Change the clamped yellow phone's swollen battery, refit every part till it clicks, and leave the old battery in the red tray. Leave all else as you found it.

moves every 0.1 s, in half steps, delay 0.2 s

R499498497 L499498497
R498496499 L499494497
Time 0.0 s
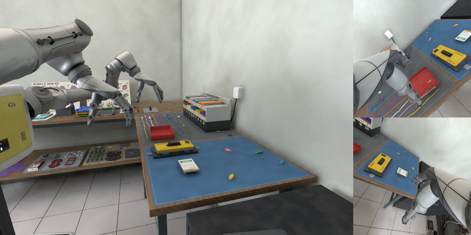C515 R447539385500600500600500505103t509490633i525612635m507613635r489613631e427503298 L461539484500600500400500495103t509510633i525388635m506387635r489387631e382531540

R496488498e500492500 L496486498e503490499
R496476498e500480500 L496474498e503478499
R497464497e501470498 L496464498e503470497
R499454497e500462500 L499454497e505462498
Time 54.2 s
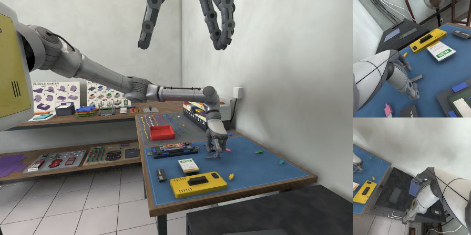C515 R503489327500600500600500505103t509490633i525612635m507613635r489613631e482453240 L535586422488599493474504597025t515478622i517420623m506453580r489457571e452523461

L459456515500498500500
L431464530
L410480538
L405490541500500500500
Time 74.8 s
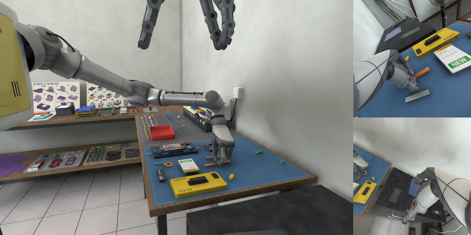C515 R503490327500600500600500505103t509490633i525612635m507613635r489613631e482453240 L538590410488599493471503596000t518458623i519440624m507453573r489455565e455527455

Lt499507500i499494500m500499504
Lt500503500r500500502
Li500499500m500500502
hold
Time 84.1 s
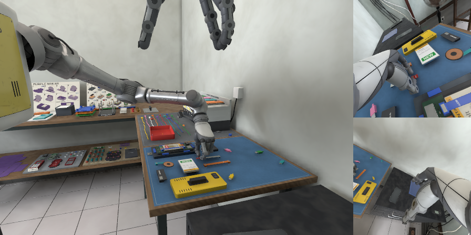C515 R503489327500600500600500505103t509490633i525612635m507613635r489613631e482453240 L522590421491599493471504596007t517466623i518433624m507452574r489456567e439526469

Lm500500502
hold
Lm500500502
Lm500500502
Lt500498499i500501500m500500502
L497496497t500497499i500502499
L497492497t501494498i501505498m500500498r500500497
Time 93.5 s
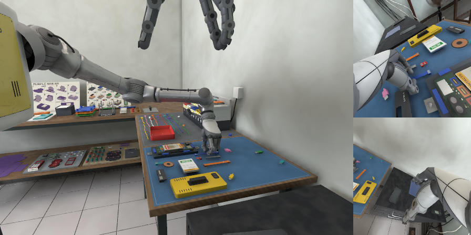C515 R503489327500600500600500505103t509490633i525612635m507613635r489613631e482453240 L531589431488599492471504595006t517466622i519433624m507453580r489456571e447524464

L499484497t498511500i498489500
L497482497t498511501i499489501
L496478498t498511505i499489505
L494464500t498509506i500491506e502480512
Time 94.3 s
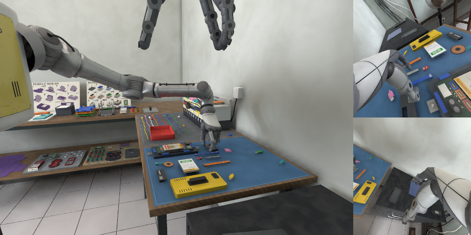C515 R503490327500600500600500505103t509490633i525612635m507613635r489613631e482453240 L530581431488599493471504595039t513487628i516411630m507453581r489456571e446520468

L390488524502498501500
L387498522
L389504521502500501500
L408520518502500501500e426476532
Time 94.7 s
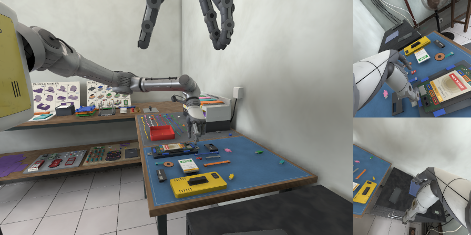C515 R502489327500600500600500505103t509490633i525612635m507613635r489613631e482453240 L512575436489599495470502595039t513488629i516410630m507453581r489456571e428516481

L430538512501498503500
L463546506
L487540501
L498522499
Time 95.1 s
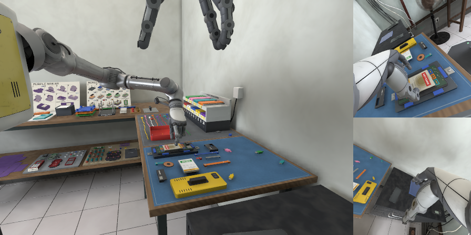C515 R502489327500600500600500505103t509490633i525612635m507613635r489613631e482453240 L493579439489599496469500595040t513488629i516410630m507453581r489456571e412511488

hold
L496498498
L496498498
hold
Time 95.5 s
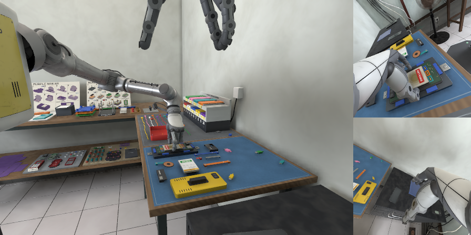C515 R503490327500600500600500505103t509490633i525612635m507613635r489613631e482453240 L492585440488599496469500595040t513488629i516410630m507453581r489456571e411513487

hold
hold
L500498500
hold
hold
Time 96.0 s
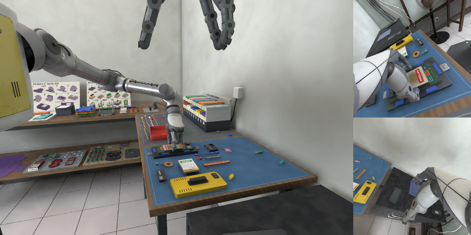C515 R503489327500600500600500505103t509490633i525612635m507613635r489613631e482453240 L492585440488599496469500595040t513488629i516410630m507453581r489456571e411513487

hold
L499500497t501496496i500504496
Lt502495495i500505495
Lt501495495i500505495
L496500498t501497497i500505497
Lt500498498i500504498
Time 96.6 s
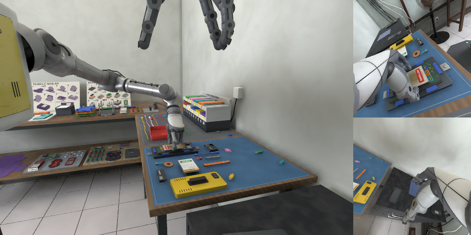C515 R503490327500600500600500505103t509490633i525612635m507613635r489613631e482453240 L492585440488599496469500595034t514484626i517414627m507453581r489456571e411514487

hold
Lt499498503i500503499m500500499
Lt500495503i501506499m500500497r500500497
Lt500494502i501508498m500500496
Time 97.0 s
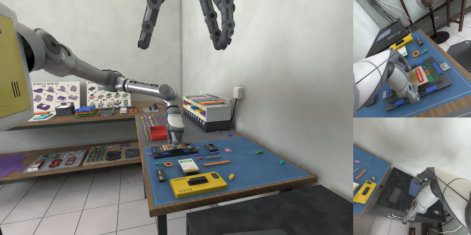C515 R503489327500600500600500505103t509490633i525612635m507613635r489613631e482453240 L492585440488599496469500595031t514483623i516418624m507453581r489456571e411514487

Lt500492499i501509498r500500497
L498502499t500491498i501510498m500500497r500500497
L498498499t500490498i501511497m500500497r500500497
L498494499t501490498i502512497m500500497r500500497
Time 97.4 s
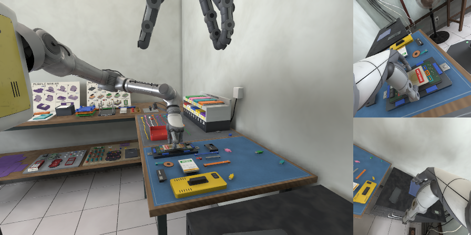C515 R503489327500600500600500505103t509490633i525612635m507613635r489613631e482453240 L492585440488599496469500595030t514482625i516418624m507453577r489456568e411514487

L499492497t501489498i502513496m500500497r500499497
L499490497501500498500t501488498m500500497r500499497
L498488499t501488498i502514496m500500497r500499497
L498486499t501487497m500500497r500499498
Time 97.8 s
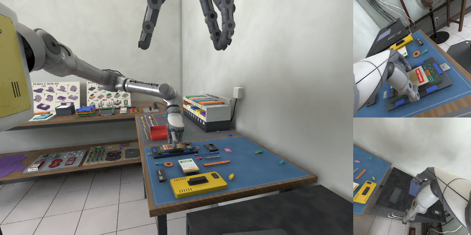C515 R503490327500600500600500505103t509490633i525612635m507613635r489613631e482453240 L492584440488599496469500595030t514482625i517418624m507453573r489456564e411513487

L499482497t501487497i502513496m500499497r500499498
L499480497t501487497r500499499
L497478497t501487497m500499498r500499499
L497478497t501487497m500499499
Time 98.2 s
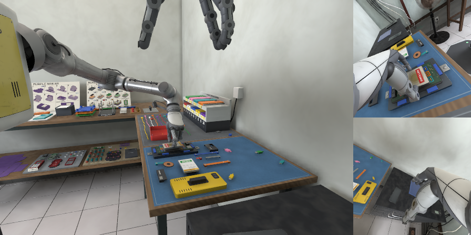C515 R503489327500600500600500505103t509490633i525612635m507613635r489613631e482453240 L492582440489599496469500595030t514482625i517418624m507453569r489455561e410512488

L498480499t501487497
L498482499t501487498
Lt501487498
Lt501487498
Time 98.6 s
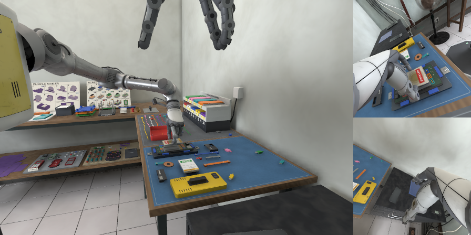C515 R503489327500600500600500505103t509490633i525612635m507613635r489613631e482453240 L492578440489599496469500595031t514482625i517418624m507451568r489454560e410510488

Lt501487497
Lt501487497
L497496501t501487497
L492490518500502500500t501487497
L484484543t501487497
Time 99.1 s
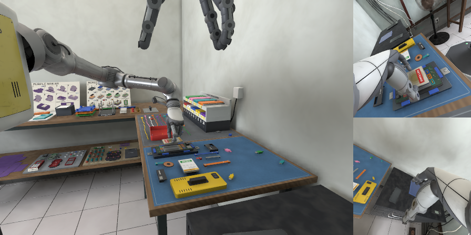C515 R503489327500600500600500505103t509490633i525612635m507613635r489613631e482453240 L492577440489599496469500595031t514482625i517419624m507451568r489454560e410509489

L474488574501502503500
L466494596503504503500
L464496606503504503500
L463498608503504503500
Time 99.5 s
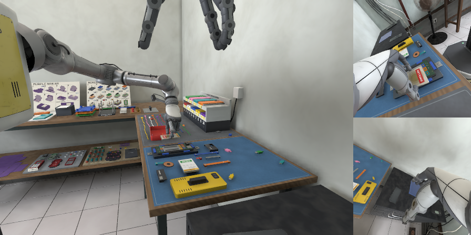C515 R503489327500600500600500505103t509490633i525612635m507613635r489613631e482453240 L488575451488599497470499595031t514483625i517419624m507451568r489454560e407506490

L463498608503504503500e487476505
L464496606503506503500
L464496606
L465500598503504503500
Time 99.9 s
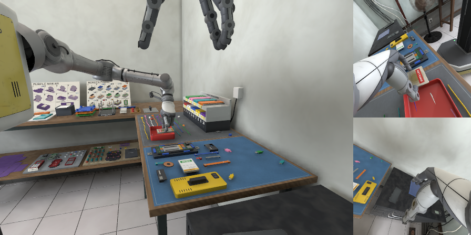C515 R503489327500600500600500505103t509490633i525612635m507613635r489613631e482453240 L481575474486599498473498596031t514483625i517419624m507451568r489454560e402500492

L472508573
L482514544502504501500
L490512518
hold
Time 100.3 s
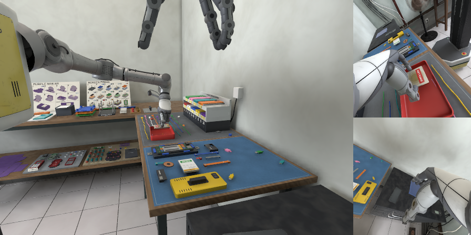C515 R503489327500600500600500505103t509490633i525612635m507613635r489613631e482453240 L475577492485599499476497597031t514483625i517419624m507451568r489454560e401499492

L499498497
L498496499502500501500
L498500499
L498512499
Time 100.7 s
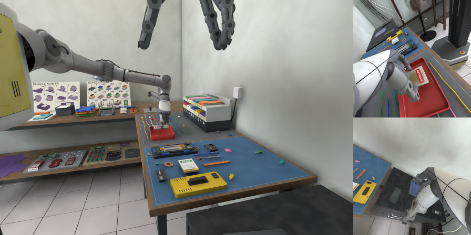C515 R503490327500600500600500505103t509490633i525612635m507613635r489613631e482453240 L474578494485599500477497597031t514483625i517419624m507451568r489454560e402501492

L499524497
L497534497
L497538497
L499532497
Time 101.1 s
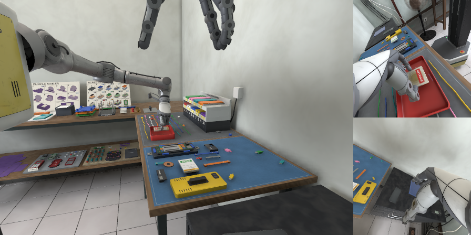C515 R503489327500600500600500505103t509490633i525612635m507613635r489613631e482453240 L474582494484599500477496597031t514483625i517419624m507451568r489454560e403503491

L499520497
L499506497
hold
hold
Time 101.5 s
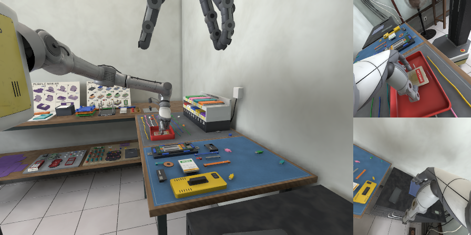C515 R503490327500600500600500505103t509490633i525612635m507613635r489613631e482453240 L474588494484599500477496597031t514483625i517419624m507451568r489454560e404507490

hold
L498498499
Lt501493499i500507498
Lt500499500i500501500
Lt500501501i500499500
hold
Lt499502502i500498501
Li500498501
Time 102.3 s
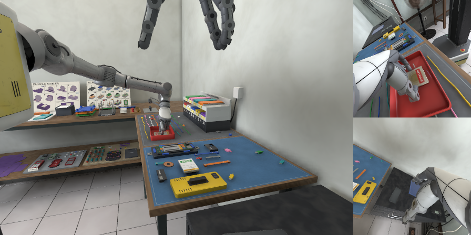C515 R503489327500600500600500505103t509490633i525612635m507613635r489613631e482453240 L474588494485599500477496597032t514483625i517418624m507451568r489454560e404508490

Lt499505505i500495505m500500501r500500501
Lt499506506i500492508m500501506r500502505
Lm500502508r500501506
Lt499504502m500502508r500501506
L497502497t500501500i500496502m500500506r500501506
Lt500500499m500500504
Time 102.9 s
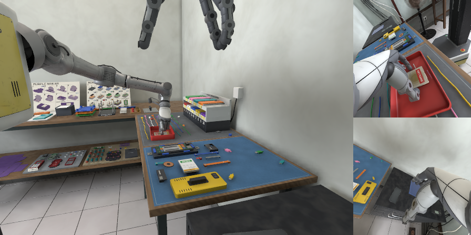C515 R503489327500600500600500505103t509490633i525612635m507613635r489613631e482453240 L474587494485599500477496597041t512490632i517412631m507453573r489455565e404507490

L497502497i499495501r500501503
L497502497i499494501m500500502
L497498497i499493500
L497492497
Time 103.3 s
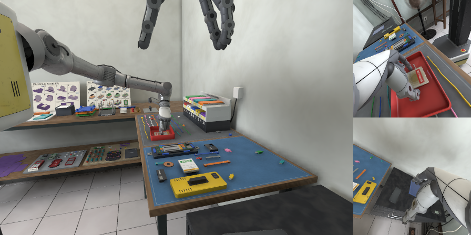C515 R503489327500600500600500505103t509490633i525612635m507613635r489613631e482453240 L474587494485599500477497597041t512490632i517412633m507453579r489456570e404507490

L497484497i500495500
L499476497i500501500
L498472499i500503500
L496470498
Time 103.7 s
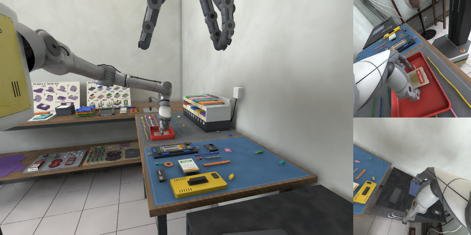C515 R503490327500600500600500505103t509490633i525612635m507613635r489613631e482453240 L474586494485599500477496597045t512490631i516405633m507453580r489457571e404506490

L496468498
L498468499e503480503
L502470490500504500500
L507470473500510500500
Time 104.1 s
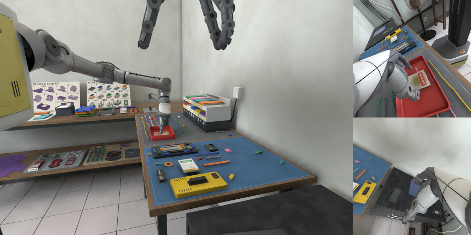C515 R503489327500600500600500505103t509490633i525612635m507613635r489613631e482453240 L474581494485599500477496597043t512490631i516408633m507453580r489457571e402503491

L514476452500520500500
L522484431500530500500
L528494416497538501500
L530496413497540501500
